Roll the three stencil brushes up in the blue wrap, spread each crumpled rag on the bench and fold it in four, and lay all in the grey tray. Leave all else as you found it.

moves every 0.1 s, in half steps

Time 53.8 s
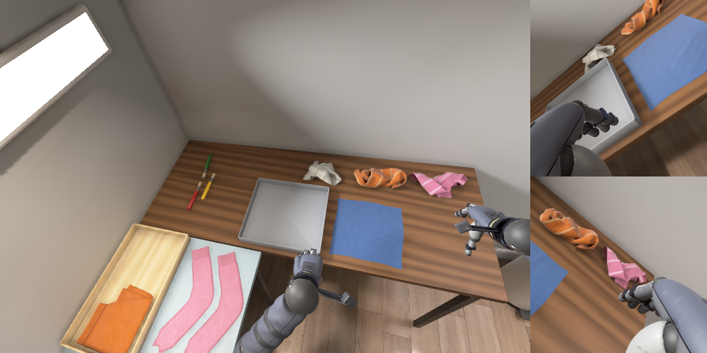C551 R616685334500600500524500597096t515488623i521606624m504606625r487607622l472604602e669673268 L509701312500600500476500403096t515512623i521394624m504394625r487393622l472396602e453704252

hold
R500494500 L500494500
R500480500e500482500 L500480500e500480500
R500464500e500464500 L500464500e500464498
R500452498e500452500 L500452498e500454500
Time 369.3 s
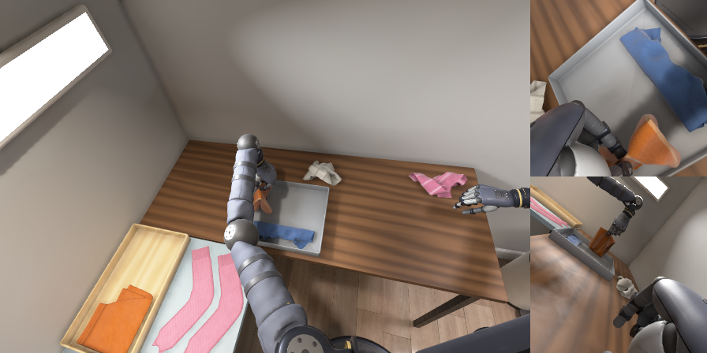C551 R643717370449585514418447523017t515525624i515569626m507544575r490540566l478539560e652673295 L466704401458590510413456521000t516461623i517446624m507455562r490457556l478459551e461659328

L518546495504500510500
L522546495504500510500
L526544493504500510500
L530542491504500512500e500520494
L534540491504500512500
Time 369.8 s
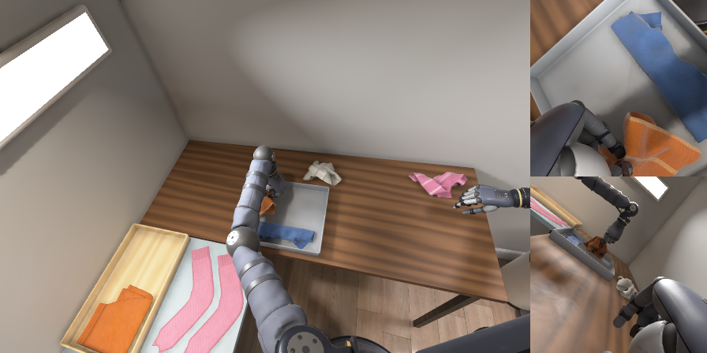C551 R643717370449585514418447522017t515525624i515569626m507544575r490540566l478539560e652673295 L472717399447584513418446520000t516461623i517446624m507455562r490457556l478459551e461666326

L536538491504500512500
L538540489502500512500
L538538489502500512500
L538536489504500512500
L536534491504500512500
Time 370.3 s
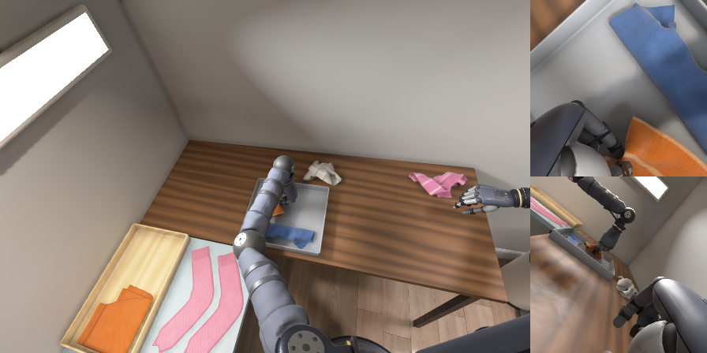C551 R643717370449585514418447523017t515525624i515569626m507544575r490540566l478539560e652673295 L482727397438577515425436518000t516461623i517446624m507455562r490457556l478459551e464672326

L530528493504500510500
L522520495502500506500
L512508496
hold
hold
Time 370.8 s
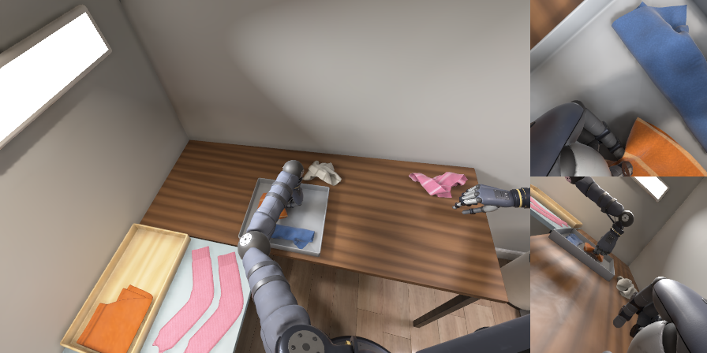C551 R643717370449585514418447522017t515525624i515569626m507544575r490540566l478539560e652673295 L486730396435575516427433518000t516461623i517446624m507455562r490457556l478459551e467674326

hold
L518512495
L532522491
L526518493
Li505524488
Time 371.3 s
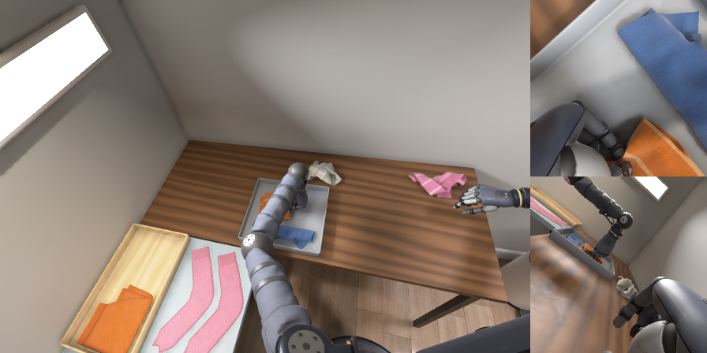C551 R643717370449585514418447523017t515525624i515569626m507544575r490540566l478539560e652673295 L491734395435575516428433518000t516461623i517446624m507455562r490457556l478459551e469676326

Lt502481492i503518492m500500502r500501502l500501501
L500498500t500496499i500503499m500501504r500502506l501501505
L502496500t499508501i498492501m500501509r500503507l501503506
L504494498i497491501m500500506r500502507l501501506
L504496498t499514501i497486501m500500504r500501505
